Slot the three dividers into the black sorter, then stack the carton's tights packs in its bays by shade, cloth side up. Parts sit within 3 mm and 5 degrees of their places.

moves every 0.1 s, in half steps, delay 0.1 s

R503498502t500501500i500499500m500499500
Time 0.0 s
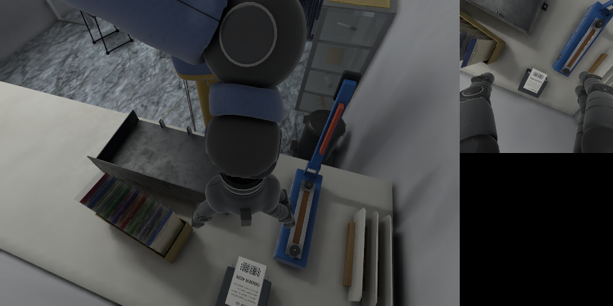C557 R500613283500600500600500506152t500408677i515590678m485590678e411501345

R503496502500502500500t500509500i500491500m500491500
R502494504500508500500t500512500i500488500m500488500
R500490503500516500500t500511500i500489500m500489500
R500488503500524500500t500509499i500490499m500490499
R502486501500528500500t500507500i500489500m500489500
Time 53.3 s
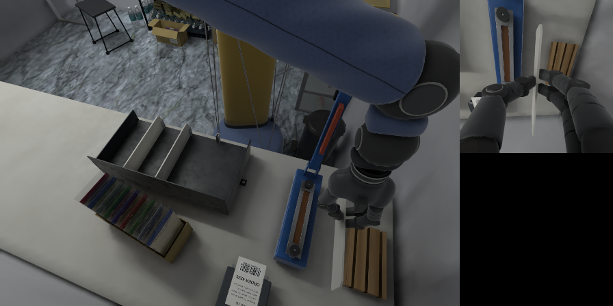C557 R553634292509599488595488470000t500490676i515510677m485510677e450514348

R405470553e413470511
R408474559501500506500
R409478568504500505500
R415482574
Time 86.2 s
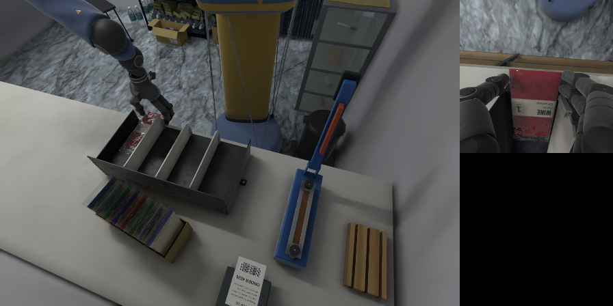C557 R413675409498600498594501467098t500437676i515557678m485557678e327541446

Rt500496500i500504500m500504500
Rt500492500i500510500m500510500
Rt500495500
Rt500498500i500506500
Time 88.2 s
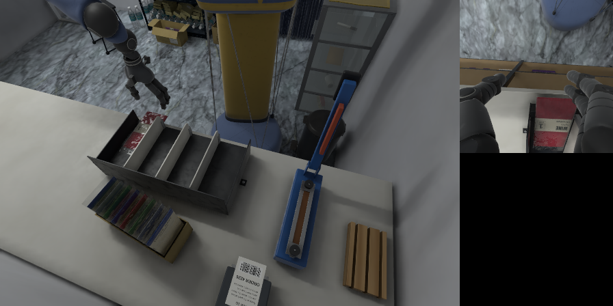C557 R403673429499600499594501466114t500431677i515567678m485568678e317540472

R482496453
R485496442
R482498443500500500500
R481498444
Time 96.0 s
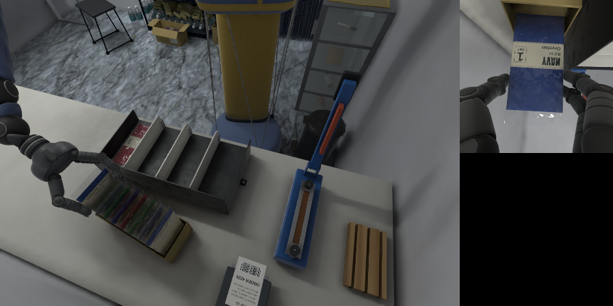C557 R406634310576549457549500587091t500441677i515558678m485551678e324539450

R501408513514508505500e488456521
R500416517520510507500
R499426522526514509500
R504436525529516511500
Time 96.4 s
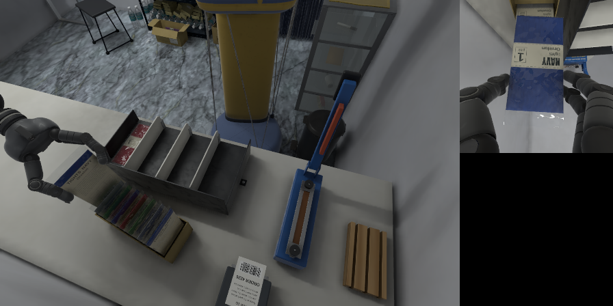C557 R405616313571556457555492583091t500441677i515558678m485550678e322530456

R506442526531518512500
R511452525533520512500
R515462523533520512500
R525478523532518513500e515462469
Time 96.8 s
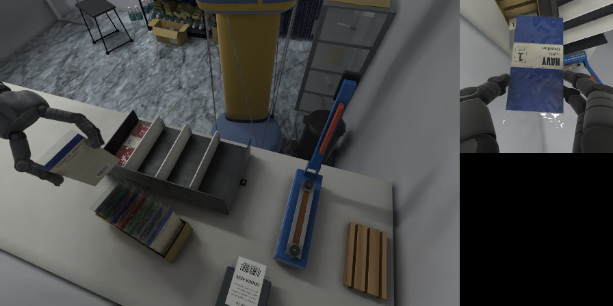C557 R405606318563568461566481573091t500441677i515558678m485550678e322524457

R532490521531518512500e523462458
R542502520532520513500
R546512518532520513500
R552520517532520513500
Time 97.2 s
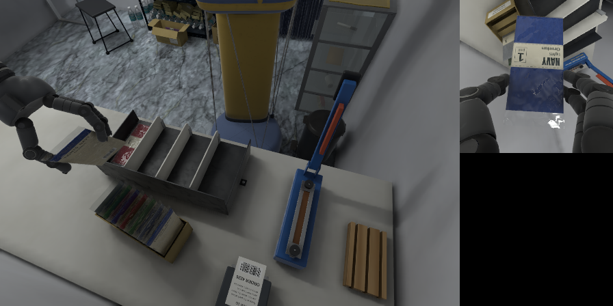C557 R411604322552580469577472557091t500441677i515558678m485550678e326516450

R556526518531520512500
R556528518529520514500
R556528518531520512500
R556528518531520512500e555484424
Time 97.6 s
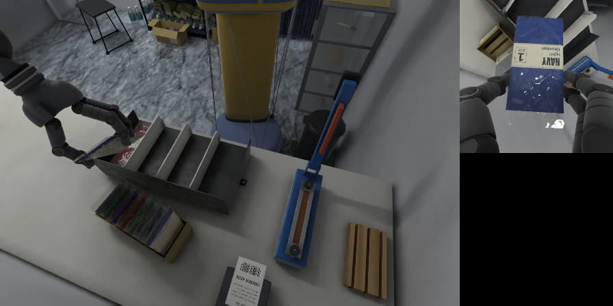C557 R421610326541589481587468538090t500441677i515558678m485550678e334512436

R556530515531520512500e563486419
R557532514529520514500e566492419
R555536512531520515500e568500419
R556540511532520513500e574506418
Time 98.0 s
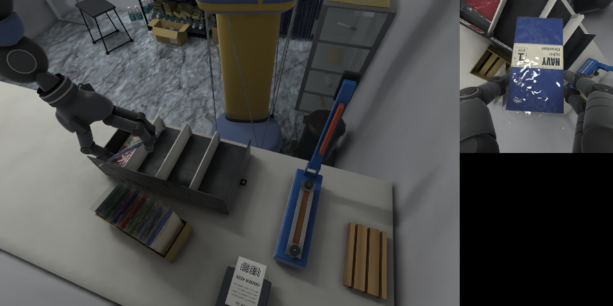C557 R432617328532595496594469517090t500441677i515558678m485549678e345509420

R556544508531520512500
R557546506529520514500
R556548508529520514500
R557548506529520514500
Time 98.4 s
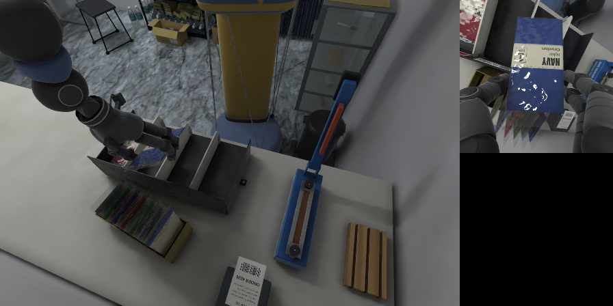C557 R444628330523596516597478494090t500441677i515558678m485549678e365513399

R555550505529518514500e604518424
R556550504529518514500e615508425
R555548502529518514500e612518433
R549546503526518511500e605528443
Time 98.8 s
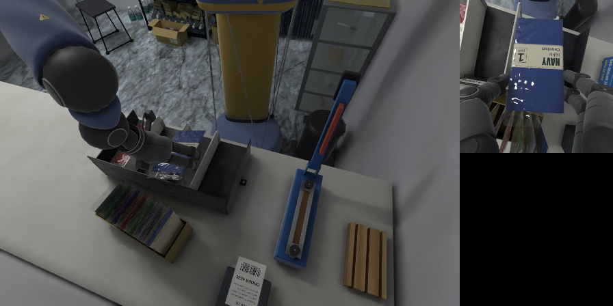C557 R454638331518593532597488479090t500441677i515558678m485549678e381515388

R542538503522516511500e595522453
R529524504514510508500e567514469
R519514504508506506500e547514479
hold
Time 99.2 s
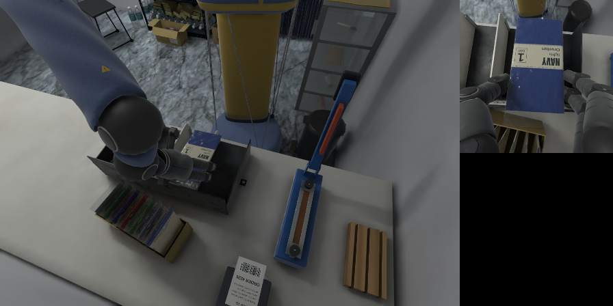C557 R463647332516588545594500467090t500441677i515558678m485549678e400519378

R503498502
hold
hold
R503502502
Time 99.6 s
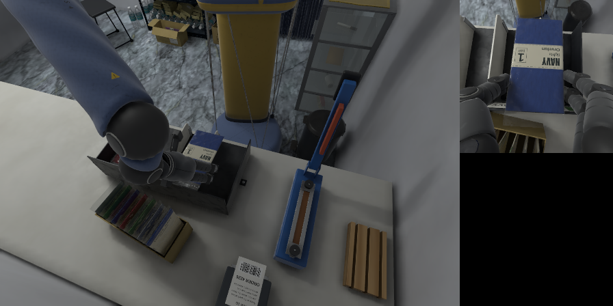C557 R463647332516587546594501466090t500441677i515558678m485549678e400519378

R503510502502500501500
R502522504
R502530504500500503500
R502530504500500503500
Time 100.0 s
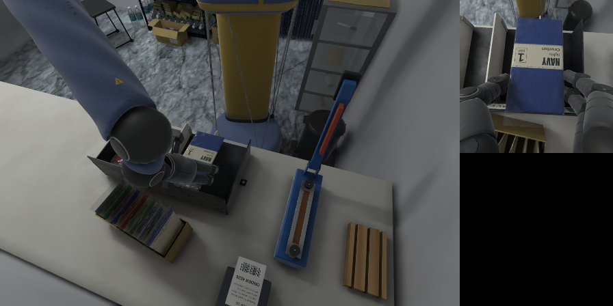C557 R464650332515587547594502466090t500441677i515558678m485549678e402521377

R502524504500500503500
R500516503
R500508503t500508500i500490500m500499500
Rt500502500i500497500
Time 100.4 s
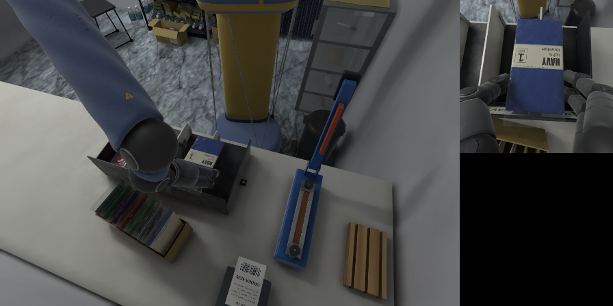C557 R464655332514587547594503466090t500441677i515558678m485549678e403525376

Rt500499500i500501500m500501500
Rt500497500i500502500m500503500
Rt500496500i500503500m500505500
Rt500495500i500504500m500506500
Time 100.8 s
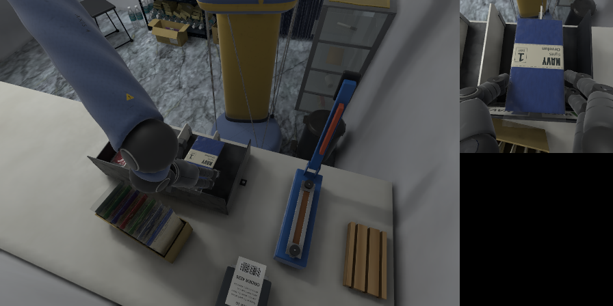C557 R463656332514587547594503466092t500440677i515560678m485549678e404525376

Rt500491500i500510500m500517500
Rt500494500i500506500
hold
hold
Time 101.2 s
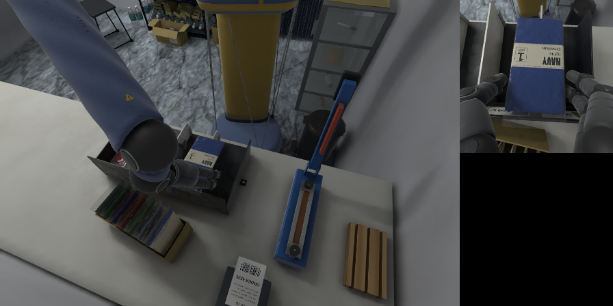C557 R463656332514587547594503466113t500431677i515568678m485565678e403525376

hold
hold
hold
R502490504
R504482508
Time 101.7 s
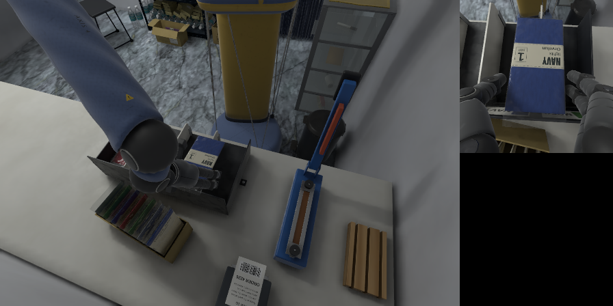C557 R463656332514587547594503466114t500431677i515567678m485567678e403525376

R506466512
R507458517497500500500
R510460524489500505500e470468515
R512474531481500506500e462474519
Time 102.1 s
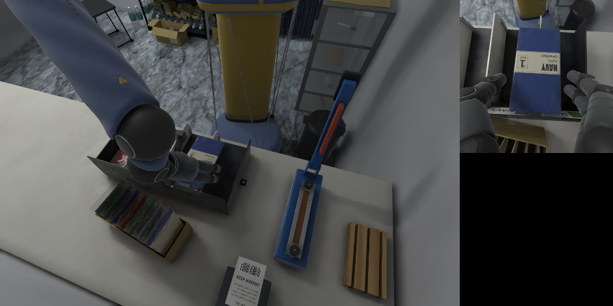C557 R464649334514588545594503466114t500431677i515567678m485567678e400522378

R514486535474500509500e451478524
R518496537469500509500e454486523
R519502538466498510500e456486523
R518500537463498510500e466484520
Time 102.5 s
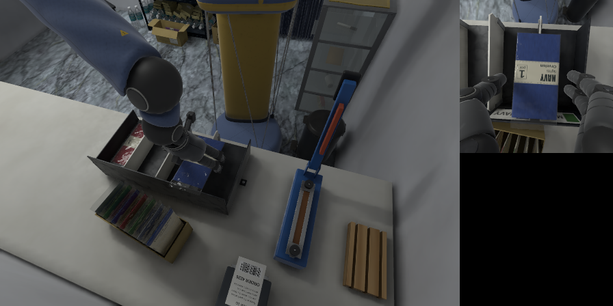C557 R467648342506597524594503466114t500431677i515567678m485567678e388515384

R519500538463498510500
R518502540466500510500
R518504540467500508500
R517504542470500508500
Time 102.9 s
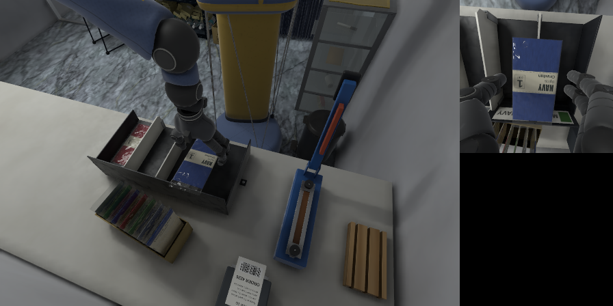C557 R470649348498600499594502466114t500431677i515567678m485567678e385512386

R519506546481498506500
R519510548490498503500e509502494
R517512544496500502500
R514510539
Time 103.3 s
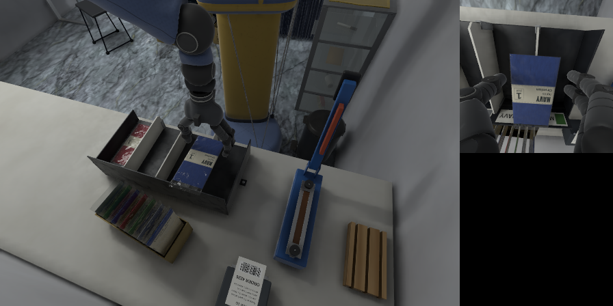C557 R474652357495599489594501466114t500431677i515567678m485567678e387512385

R509506529500500500500
R506502519
hold
R504498505
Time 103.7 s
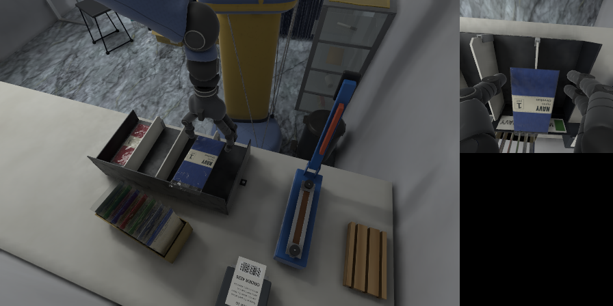C557 R475653361495599489594501466114t500431677i515567678m485567678e388513384

R503498502
hold
hold
R502502501
R500506500
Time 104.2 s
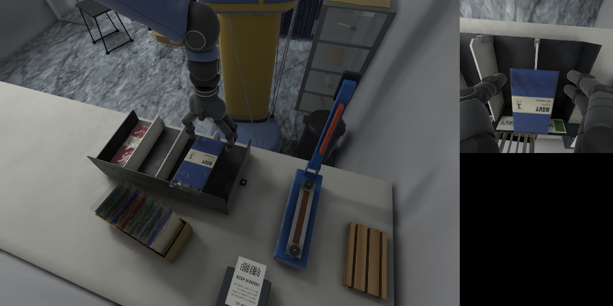C557 R475653361495599489594501466114t500431677i515567678m485567678e388514384

R497508500
R497510500
R500508500
R500504500
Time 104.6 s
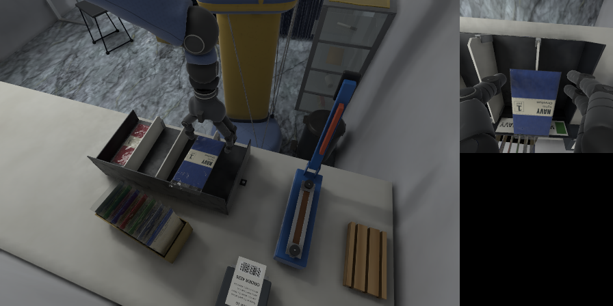C557 R474655361495599489594501466114t500431677i515567678m485567678e388516384

hold
hold
Rt500505500i500496500m500496500
Rt500513500i500488500m500488500
Ri500488500
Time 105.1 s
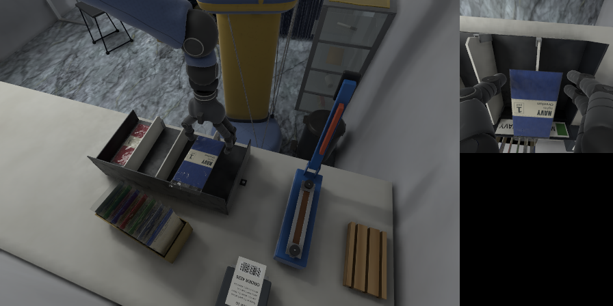C557 R474656361495599489594501466113t500432677i515567678m485567678e387516384

Ri500488500m500488500
Rt500495500i500499500m500501500
Rt500499500i500497500m500498500
Rt500505500i500496500m500496500
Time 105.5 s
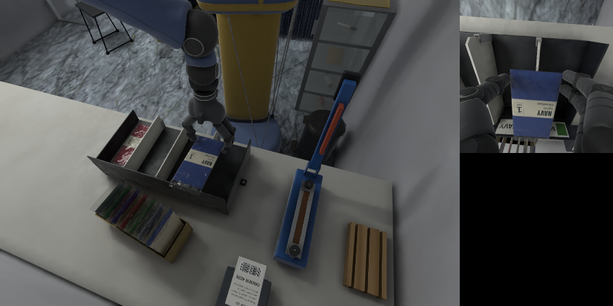C557 R474656361495599489594501466097t500438677i515558678m485558678e387516384

Rt500508500i500494500m500494500
Rt500510500i500490500m500490500
Rt500511500i500489500m500490500
hold
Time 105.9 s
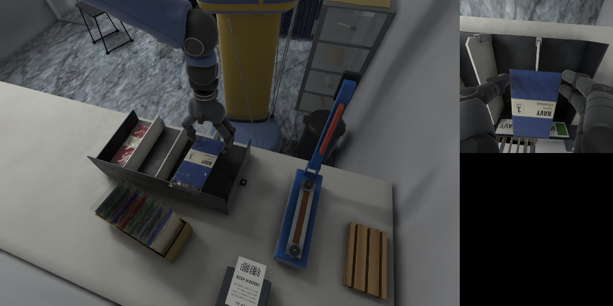C557 R474656361495599489594501466095t500438677i515556678m485556678e387516384

hold
R503496502
R502492504
R504486505
R504480508
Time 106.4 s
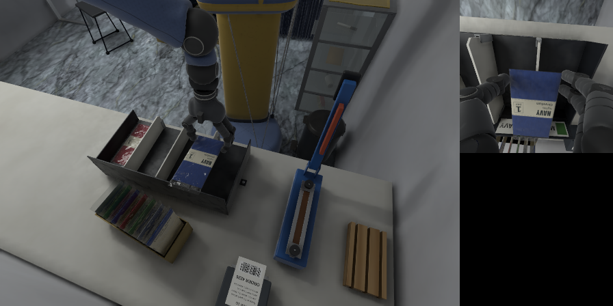C557 R474655361495599489594501466095t500438677i515556678m485556678e387515384

R501478516503500500500
R496478529
R484482553506500499500e470490518
R476490574508500496500e460494525
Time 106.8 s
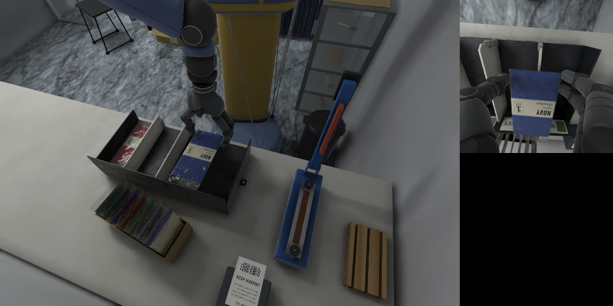C557 R473651365496599490594501466095t500438677i515556678m485556678e386513386

R473496589510500497500
R477500590510500497500
R492506580
R507514566504498501500
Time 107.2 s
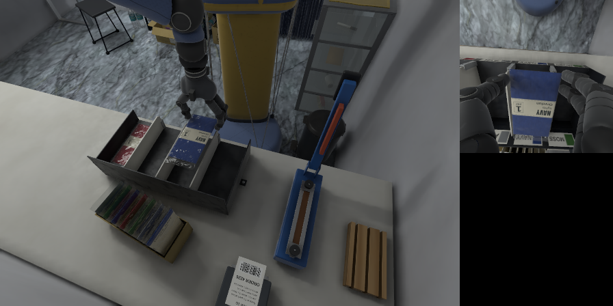C557 R468651383498600496594500466095t500438677i515556678m485556678e377513391

R513530547e511524488
R513546529
R506564509
R498572499
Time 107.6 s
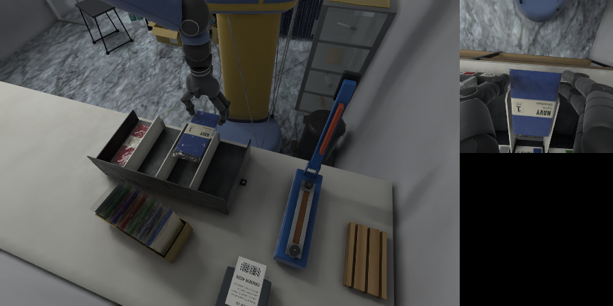C557 R470659391498600498595502468095t500438677i515556678m485556678e380518388

R496566495e493552500
R498550496e496538502
R501534498e493526503
R503518500e494518505
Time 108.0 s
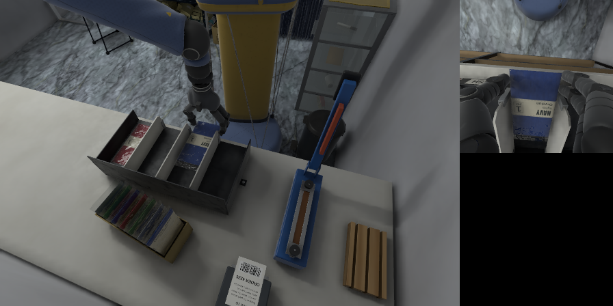C557 R469673390498600498595502467095t500438677i515556678m485556678e380531387

R504502498e492504504
Re494508505
hold
hold
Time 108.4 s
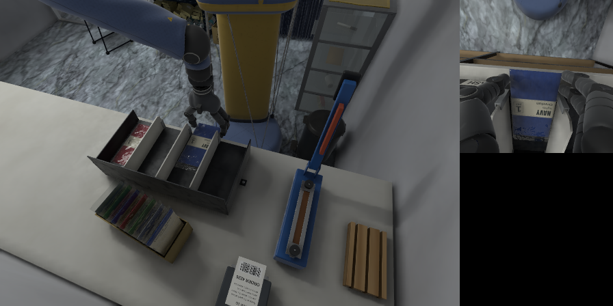C557 R469674390498600498595501467095t500438677i515556678m485556678e381531387

hold
hold
hold
R503498502
hold
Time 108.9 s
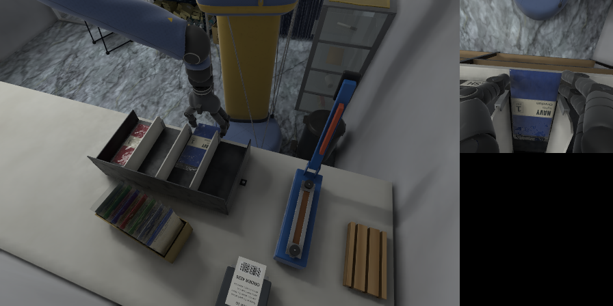C557 R469674390498600498595501467095t500438677i515556678m485556678e381531387

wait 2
R502500501
R500504500
R500504500
R500504500t500509500i500493500m500494500
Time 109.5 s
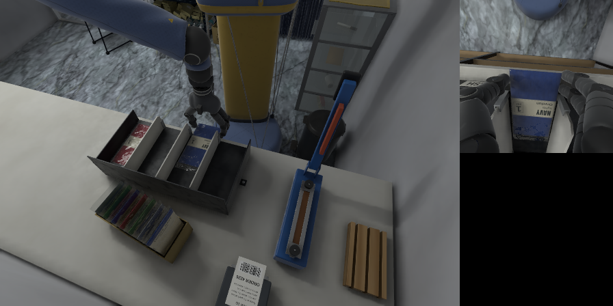C557 R469674390498600498595501467095t500438677i515556678m485556678e381532387

Rt500503500i500498500m500498500
Rt500499500i500501500m500501500
Rt500498500i500502500m500502500
R502498501t500497500i500503500m500503500
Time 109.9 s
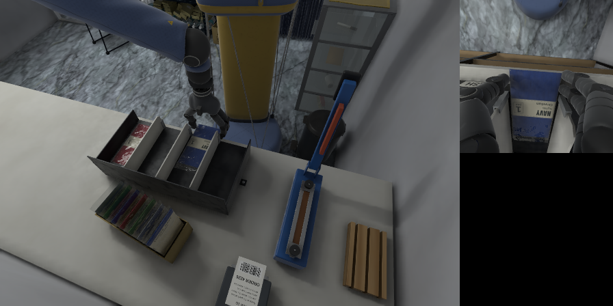C557 R469675389498600498595502467097t500437677i515557678m485557678e381532387

Rt500496500i500504500m500504500
Rt500492500i500510500m500510500
Rt500496500
hold
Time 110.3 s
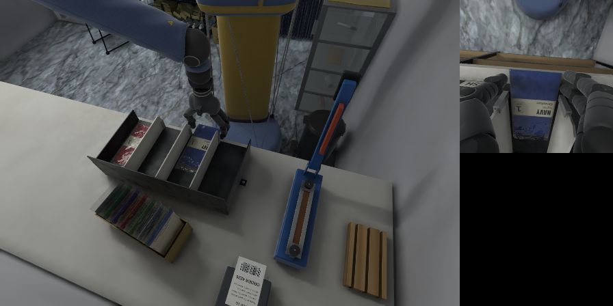C557 R469675389498600498595501467110t500431677i515563678m485563679e380532387

hold
hold
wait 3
R505496511
R509494521503500500500
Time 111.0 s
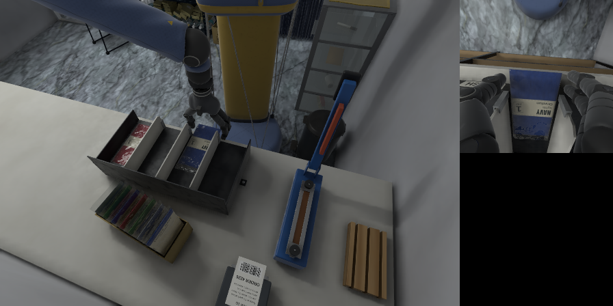C557 R469675390498600498595501467114t500431677i515567678m485567678e381532387

R517490542e506502495
R520488561501502498500e509500494
R512488573501502498500
R491490575
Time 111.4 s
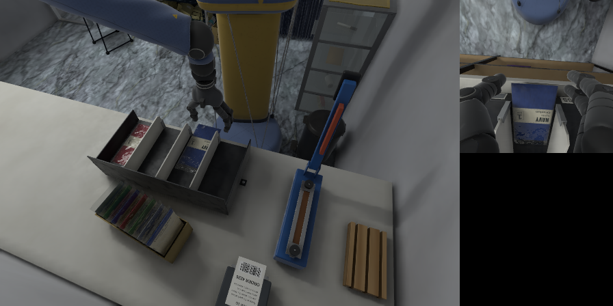C557 R472674399499600499594501467114t500431677i515568678m485567678e382532386

R454490558
R425496540
R427498516e403514566
R449498495
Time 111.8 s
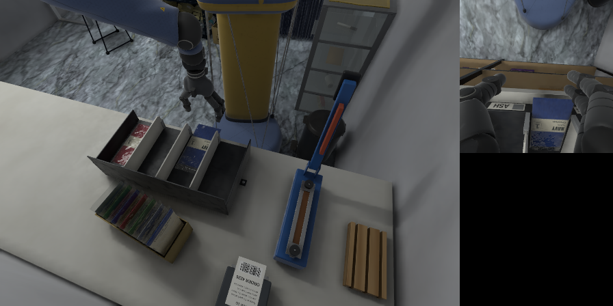C557 R460673409499600499594500467114t500431677i515568678m485567678e368534395

R471498472
R482496453
R485498445
R482498443
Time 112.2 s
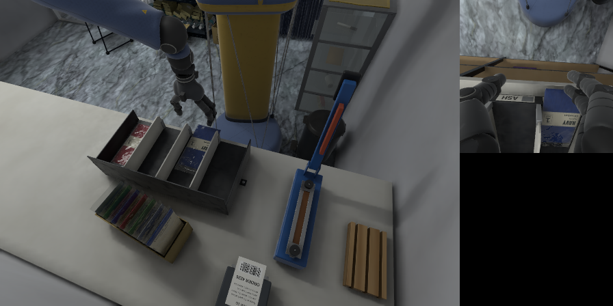C557 R455673403499600500594501467114t500431677i515568678m485567678e363534399

R480498446e472504522
R481498447e477504518
R488498459e486502512
R493498473e491498506
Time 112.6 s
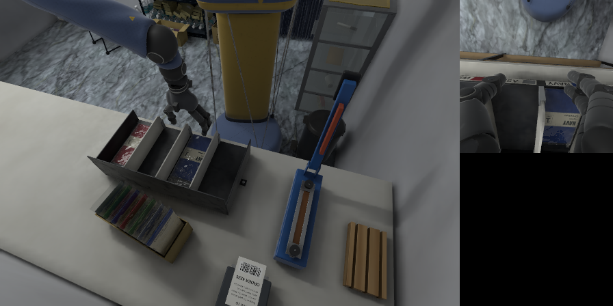C557 R450673390499600500594501466114t500431677i515568678m485567678e359533403

R499496487
hold
hold
hold
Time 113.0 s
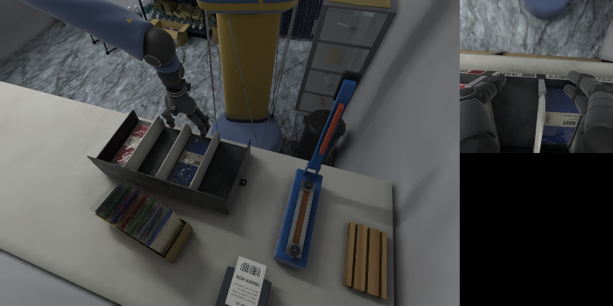C557 R450673389499600500594501467114t500431677i515568678m485567678e359533403

R502494504
R503486507
R504474508
R506466509
R506456509498498499500
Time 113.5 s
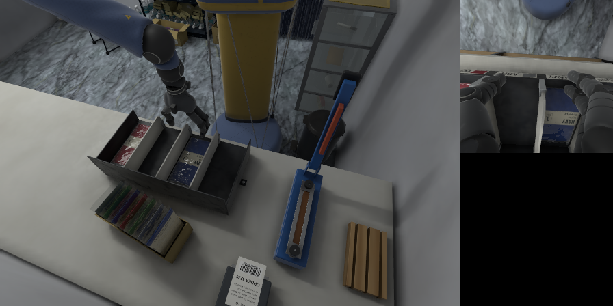C557 R450670389499600500594501466114t500431677i515568678m485567678e358531403

R502452504497496498500
R495450489491490496500e467470533
R491450474486486492500e458474544
R488450459480480490500e441476561
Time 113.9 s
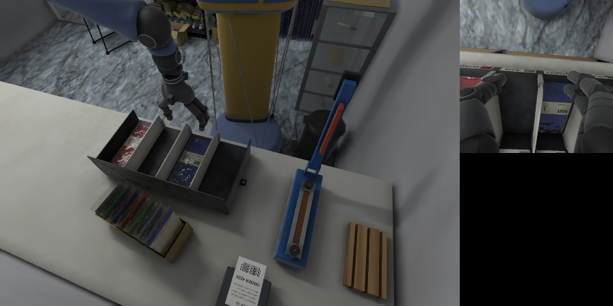C557 R449660388502600495596497471114t500431677i515568678m485567678e353524409

R483452448477476488500
R479454443474474489500
R476458444474474489500
R473460441474474489500
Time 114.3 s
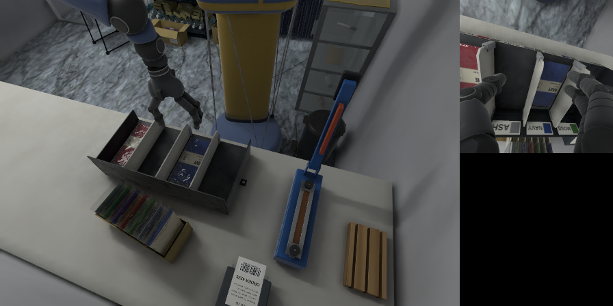C557 R445650377512597479599486490114t500431677i515568678m485567678e340523424

R469464441472474487500e431514603
R464466440472474487500
R460468439472474487500
R456470438472476487500
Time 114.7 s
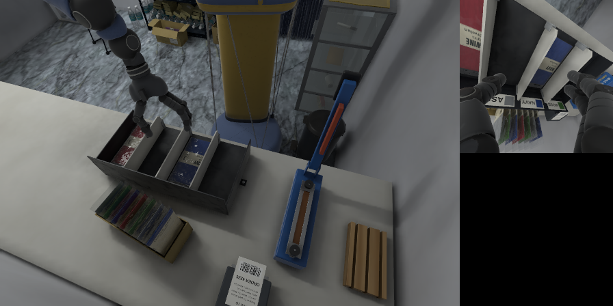C557 R439644366523592467597479509114t500431677i515568678m485567678e330524439

R451476438472476487500
R448478438472476487500e461526588
R447478437472474487500e470520572
R448480438471474489500e478520558
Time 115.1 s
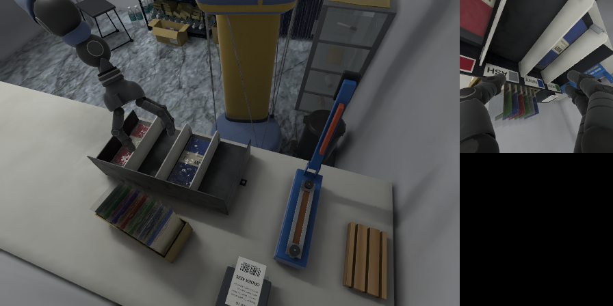C557 R428638351539580455591475533114t500431677i515568678m485567678e320530460

R448482438469474488500e486520547
R452490441471476489500
R453490439471476489500
R459500441471474489500
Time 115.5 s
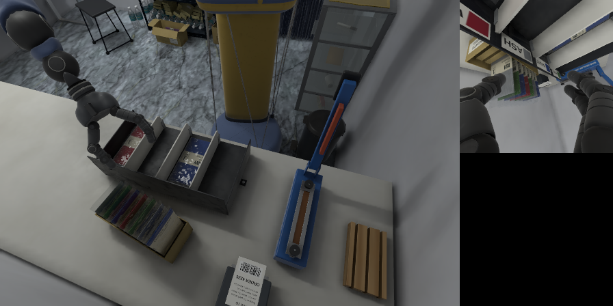C557 R417635337553567448581478554114t500431677i515568678m485567678e318534467

R464510444472474487500
R468516445471476489500
R471522447473476490500e516528457
R474530447473476490500e521532446
